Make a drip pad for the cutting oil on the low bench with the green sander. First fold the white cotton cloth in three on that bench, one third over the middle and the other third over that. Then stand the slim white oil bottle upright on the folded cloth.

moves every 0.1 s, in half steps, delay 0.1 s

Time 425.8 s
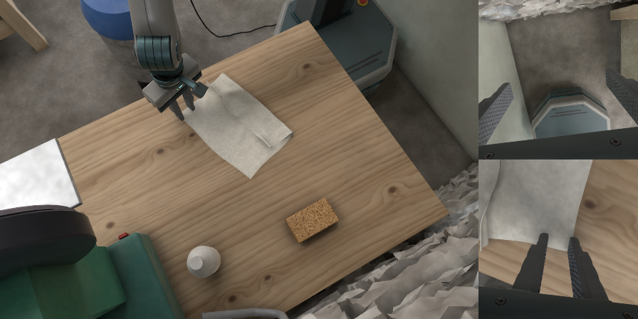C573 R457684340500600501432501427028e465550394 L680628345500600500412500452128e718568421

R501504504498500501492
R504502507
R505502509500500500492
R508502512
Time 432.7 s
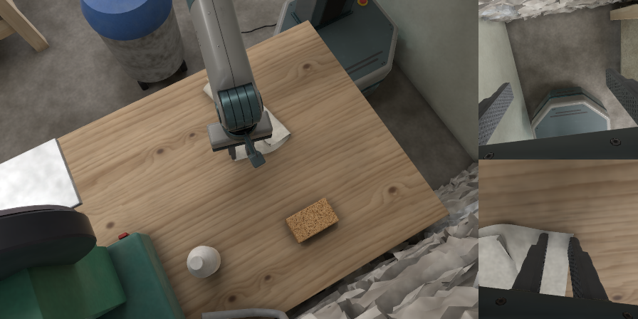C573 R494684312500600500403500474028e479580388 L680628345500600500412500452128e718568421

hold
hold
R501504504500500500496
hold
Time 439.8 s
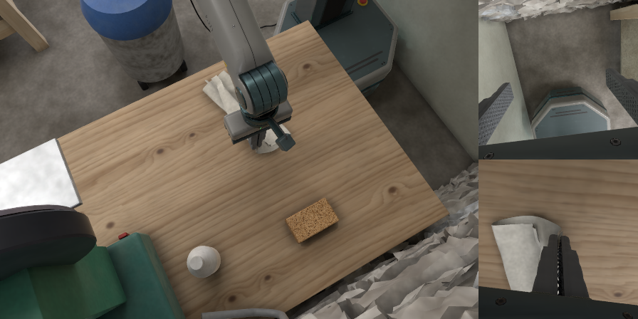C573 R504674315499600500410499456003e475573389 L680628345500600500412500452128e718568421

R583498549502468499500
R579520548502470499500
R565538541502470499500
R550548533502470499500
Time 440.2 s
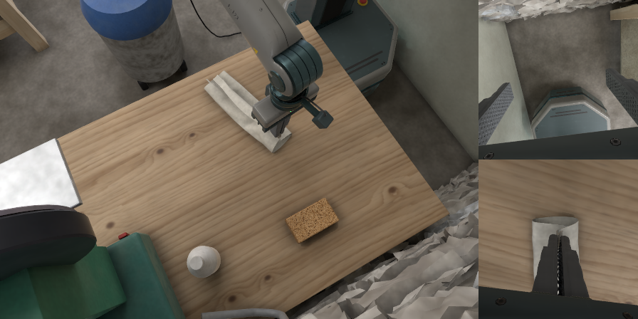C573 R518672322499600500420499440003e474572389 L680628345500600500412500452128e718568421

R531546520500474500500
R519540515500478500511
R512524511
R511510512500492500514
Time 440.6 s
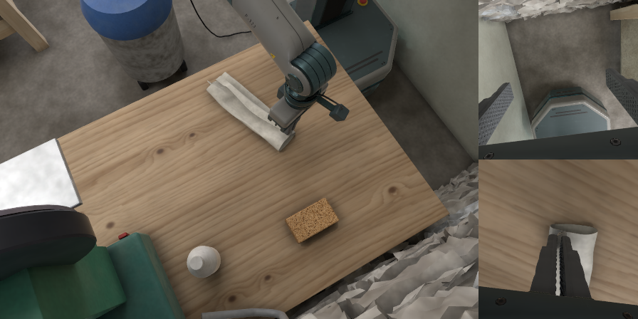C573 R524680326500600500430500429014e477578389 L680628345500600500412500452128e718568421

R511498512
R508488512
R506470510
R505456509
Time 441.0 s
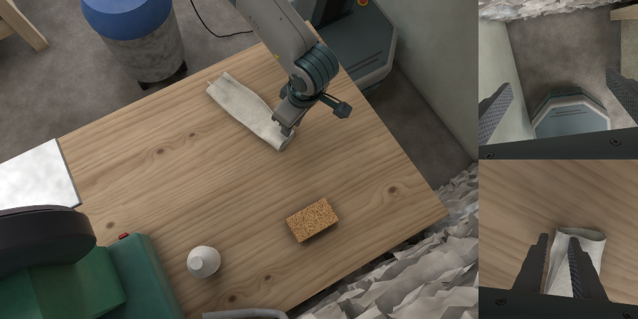C573 R526681328500600500432500426028e478579389 L680628345500600500412500452128e718568421

R504460507
hold
hold
R501496502
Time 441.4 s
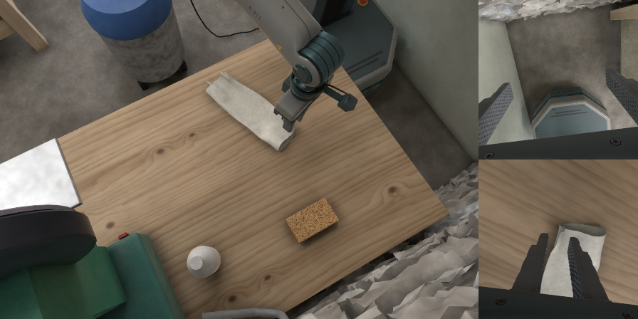C573 R526675329499600500432500426028e476575389 L680628345500600500412500452128e718568421

hold
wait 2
R495472491489510496503
R486450475481520493515
R464436447470530489500
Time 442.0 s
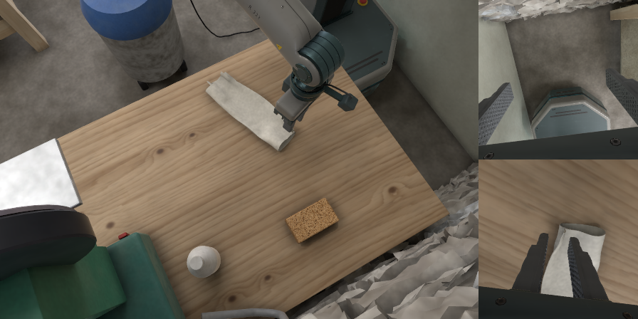C573 R526675328500600499432499427029e475574389 L680628345500600500412500452128e718568421

R444436421463538488512
R427446399456544486500
R418456388453546486512
R415464385453546486500
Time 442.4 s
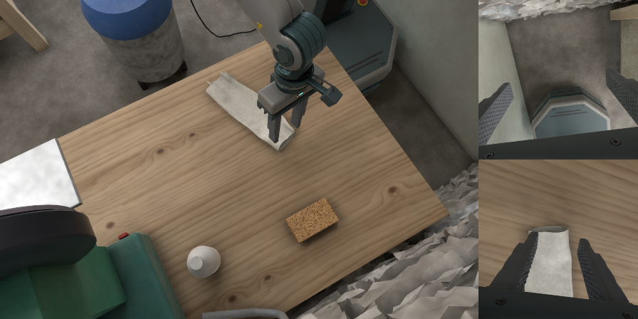C573 R518665317504598479418491443055e469562392 L680628345500600500412500452128e718568421

R413466385453544486512
R411466384453544486500
R408466386453546486512
R408466386453546486500
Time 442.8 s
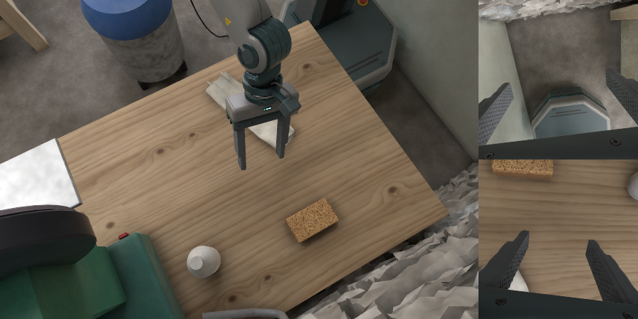C573 R504660297503589454406487470079e466556393 L680628345500600500412500452128e718568421

R410466388453546486512
R415468397451546487500
R422470408451546487500
R434474428457542487500
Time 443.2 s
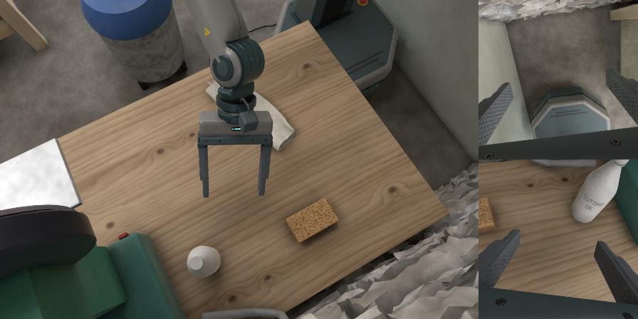C573 R489654278495574433400491498103e467565396 L680628345500600500412500452128e718568421

R448480447465536491500
R466486471476524494500
R484492488486514499503
hold
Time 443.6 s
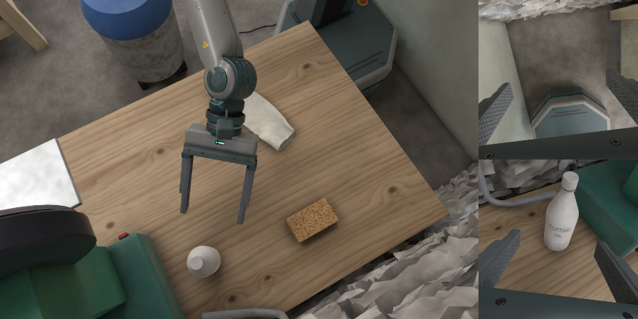C573 R480651268484560421402499519103e472582399 L680628345500600500412500452128e718568421

hold
hold
R500498503500500500500
hold
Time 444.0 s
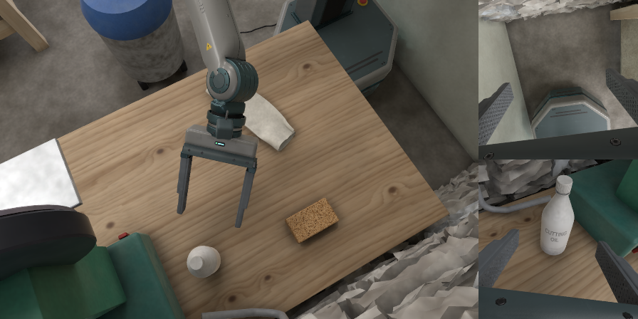C573 R479651267482557420402500522106e473585400 L680628345500600500412500452128e718568421

hold
hold
R501494504
L500502503
Re498500494 L500510503e495512497
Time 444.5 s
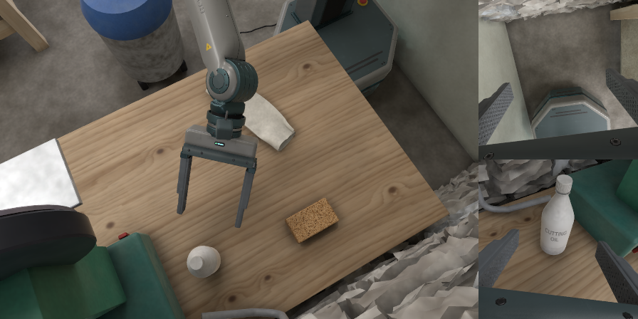C573 R479651267482557420402500522106e473585400 L680628345500600500412500452128e718568421

Re492502494 L500520503e495522497
Re489506494 L500528503e496532495
Re486510493 L501536502e497538497
R501494502e486510493 L501540502e497544497
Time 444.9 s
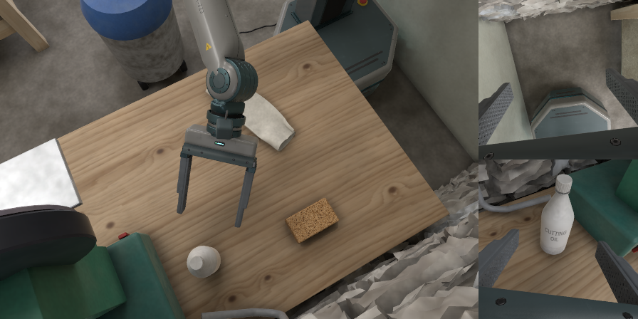C573 R479651267482557420402500522106e472585400 L680632345500600500412500452128e718571421

Re486512493 L503546503e497548497
Re486512493 L501548504e496550498
Re486512493 L501548504e496550498
Re488510495 L500544503e495548497
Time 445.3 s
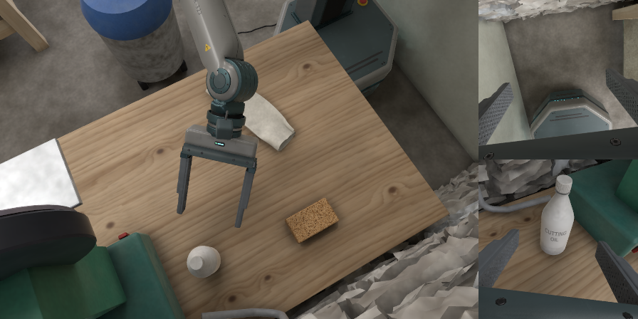C573 R479651267482557420402500522106e469586400 L680640345500600500412500452128e718579421

Re489510494 L500540503e495542497
R500496503e492508494 L500532503e495534497
Re496508495 L500524503e495526497
L501514502
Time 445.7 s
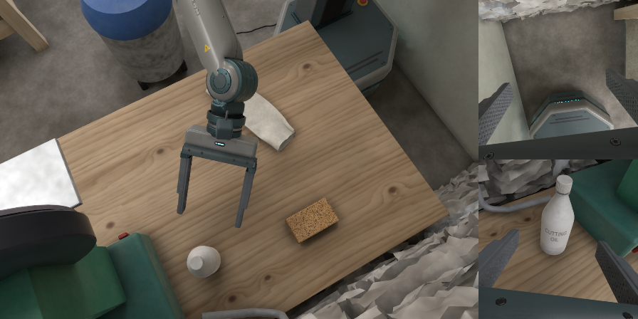C573 R479651267482557420402500522106e467587399 L680647345500600500412500452128e718586421

hold
R501498504
hold
hold
hold
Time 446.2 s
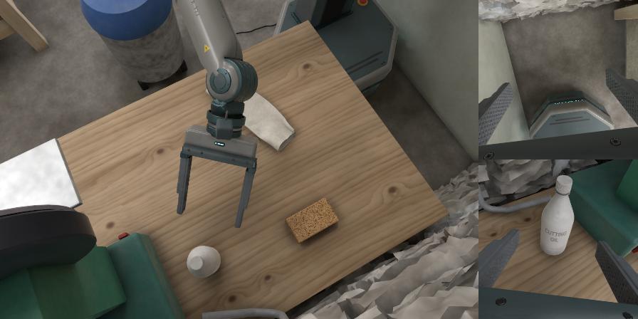C573 R479651267482557420402500522106e466587399 L680648345500600500412500452128e718588421

R498508489
R493520471
R489536448 L500498503
R488548431
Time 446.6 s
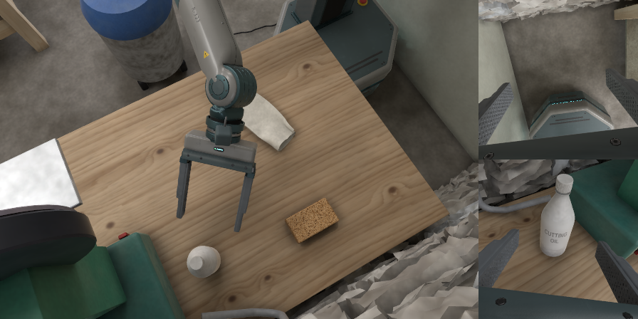C573 R478653264482557420402500522106e468590398 L680648345500600500412500452128e718588421

R487558418
R486562414
R487556418
R489546430
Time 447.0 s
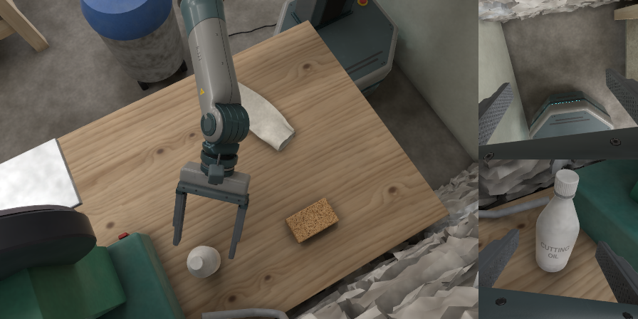C573 R475663250482558420402500522106e479600388 L680648345500600500412500452128e718588421

R492534446
R494522463
R496512480
hold
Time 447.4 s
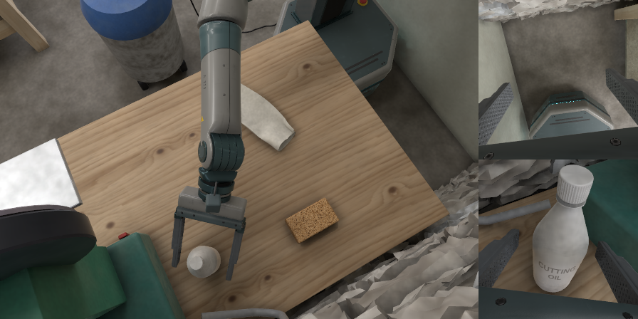C573 R474670241482558420402500521106e492604377 L680648345500600500412500452128e718588421

hold
R500496503500500500460
R501496504500500500460
R501494504499500498460
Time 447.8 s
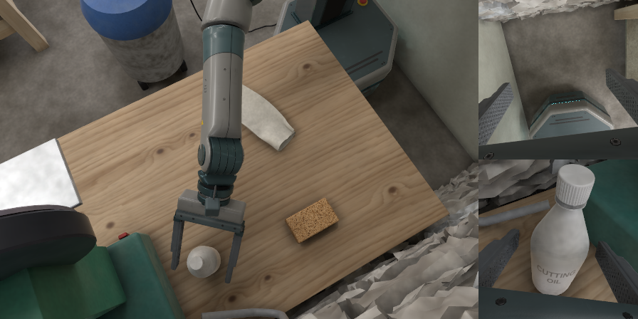C573 R473670240482558420402500521091e495604375 L680648345500600500412500452128e718588421

R501494504499500498472
hold
hold
hold
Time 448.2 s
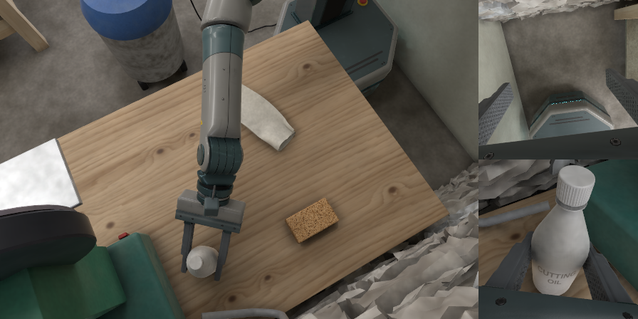C573 R473670240483557420402501521061e495604375 L680648345500600500412500452128e718588421

hold
hold
R502496506
hold
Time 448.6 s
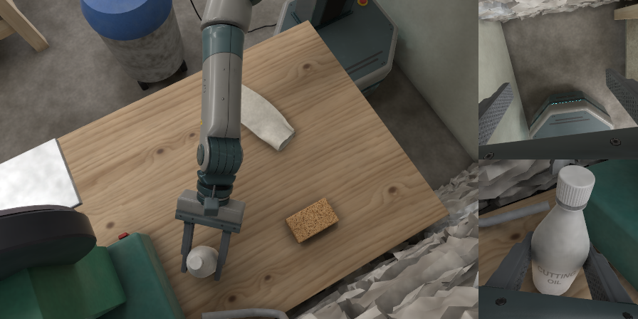C573 R473670240483557420402501521061e495604375 L680648345500600500412500452128e718588421

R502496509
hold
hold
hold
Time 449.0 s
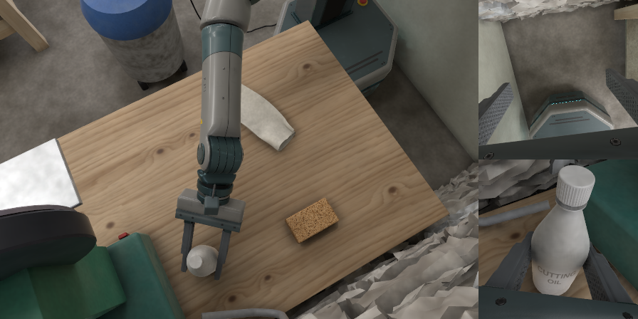C573 R473670240483557420402501521061e494604375 L680648345500600500412500452128e718588421

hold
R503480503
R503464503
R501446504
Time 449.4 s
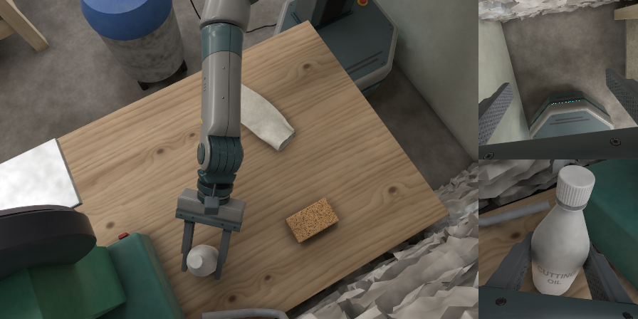C573 R473669240483557420402501522061e494604376 L680648345500600500412500452128e718588421

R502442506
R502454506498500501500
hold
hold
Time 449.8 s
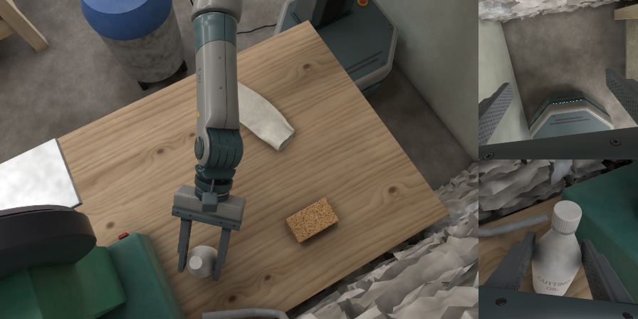C573 R474661241482557420402500522062e490601377 L680648345500600500412500452128e718588421

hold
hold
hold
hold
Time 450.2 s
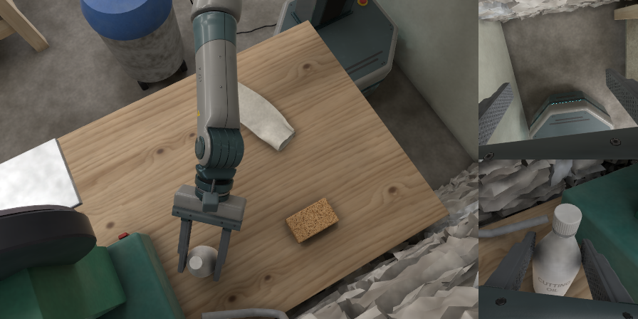C573 R474661241482557420402500522062e489601378 L680648345500600500412500452128e718588421

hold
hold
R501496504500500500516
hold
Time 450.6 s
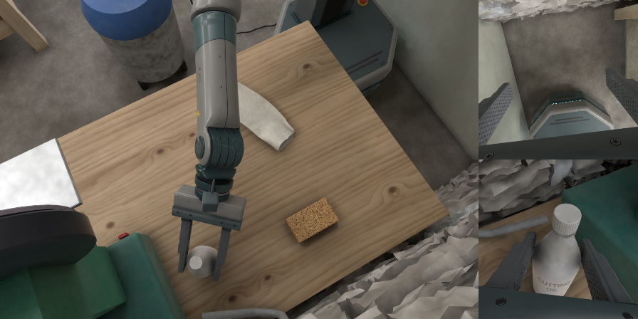C573 R474661241482557420402500522061e489601378 L680648345500600500412500452128e718588421

hold
hold
R501500504
R501508504
R503522503
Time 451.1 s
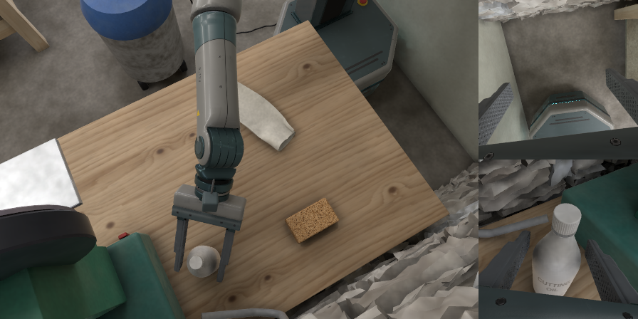C573 R474661241482557420402500522077e489601378 L680648345500600500412500452128e718588421

R501534502
R503538503
R503534503
R501524504
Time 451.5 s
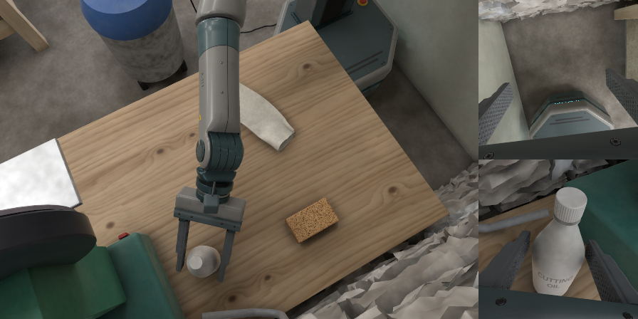C573 R474666240483557420402500521077e492603376 L680648345500600500412500452128e718588421

hold
hold
hold
R501496504500500500472
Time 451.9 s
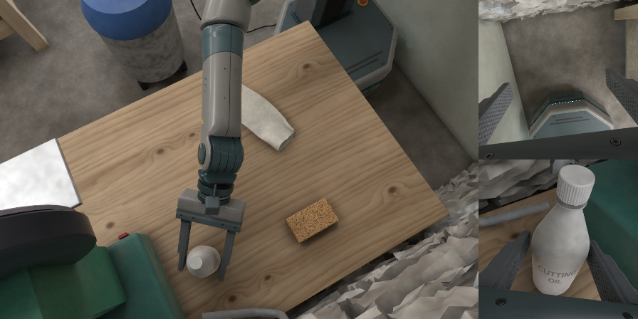C573 R474670240482557420402500522077e494605376 L680648345500600500412500452128e718588421

hold
hold
hold
hold
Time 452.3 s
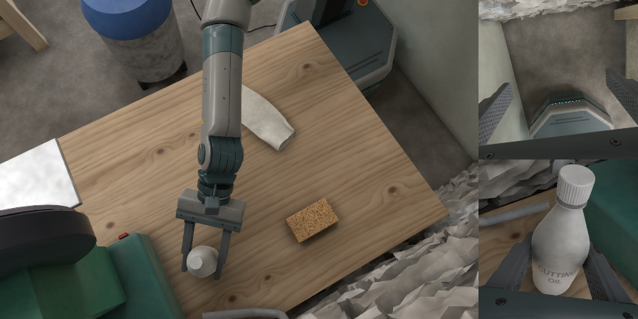C573 R474670240482557420402500522061e494605376 L680648345500600500412500452128e718588421

hold
R501480504
R501464504
R501446504
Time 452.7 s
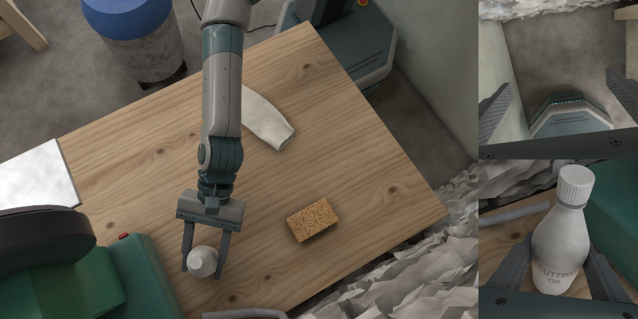C573 R474670240482557420402500522061e494605376 L680648345500600500412500452128e718588421

R502442506
R502454506
hold
hold
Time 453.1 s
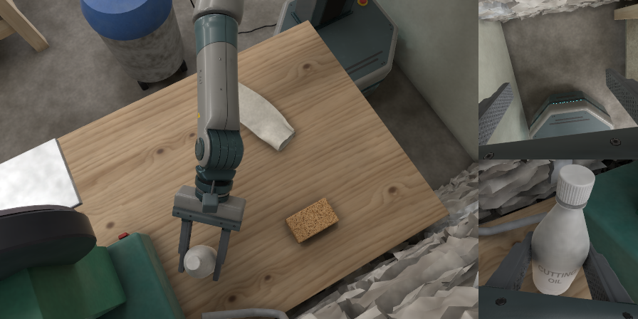C573 R473662241482557420402500522061e490601377 L680648345500600500412500452128e718588421

hold
hold
R506492522
R511490543
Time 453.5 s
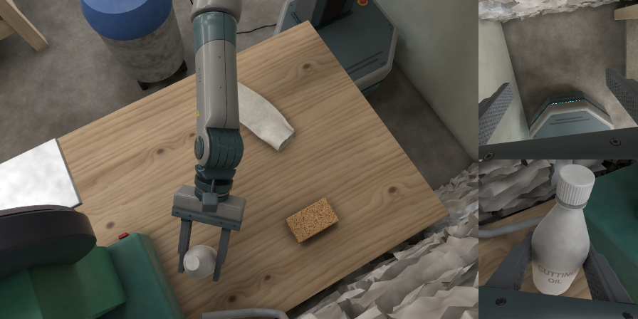C573 R474661240483557420402500521061e489601378 L680648345500600500412500452128e718588421

R517488571e437488555
R521484591e425478569
R525484601500500500500e422458569
R526484605e428450563
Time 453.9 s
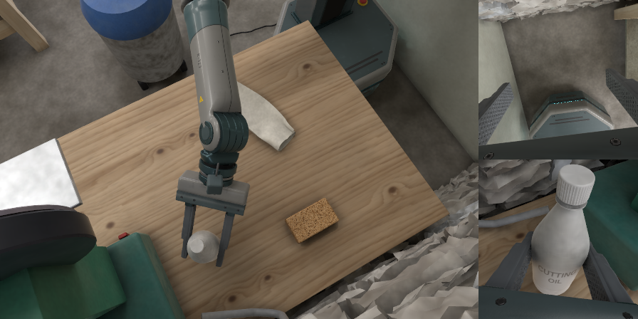C573 R475660249482557420402500522061e480599386 L680648345500600500412500452128e718588421

R527486604e437448558
R527488601e445452556
R528490598
R529492603e462486563
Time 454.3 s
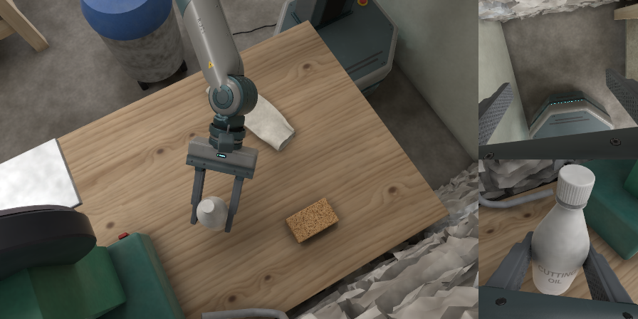C573 R480658266482557420402500522061e468591397 L680648345500600500412500452128e718588421

R531492611e466522586
R530494622e471542603
R528494632e473544612
R528496641e477540616
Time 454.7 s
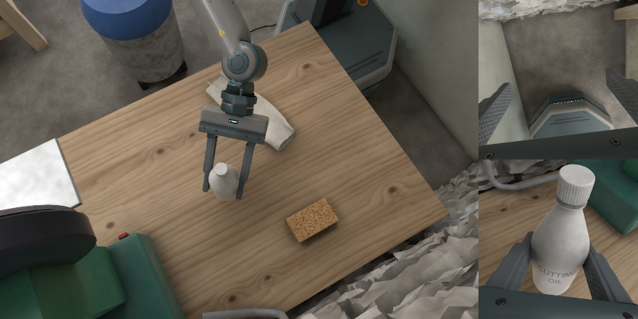C573 R485658283483558420402500521061e462591410 L680648345500600500412500452128e718588421

R530500644e482540619
R532504645e488538620
R532508642e495538619
R532514640e501536616
